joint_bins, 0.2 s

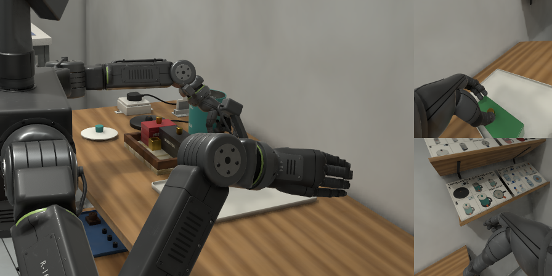R joints 0 61 39 135 -112 67 -95, 451 -323 348, 57 69 -45, 80 -58 13, 81, tips 13 -10 103, 18 89 104, 3 90 105, -11 90 102, -24 88 86. L joints 61 70 -59 79 102 -53 -4, 578 402 121, 0 -34 -94, -99 15 -5, 34, tips 13 -16 105, 20 -62 105, 5 -62 105, -8 -34 55, -18 -33 50. Torso joints 663. Base. Camera -1 -1164 724, 30 89 -34, 95 -31 5

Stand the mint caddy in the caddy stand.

128 128 128 128 128 128 128 255 128 128 128 128 128 128 128 128 128 128 128 128 128 128 128 125 128 128 128 129 131 126 76 128 123 128 128 132 128 128 132 128 128 128 128 128 128 128 128 128 128 128
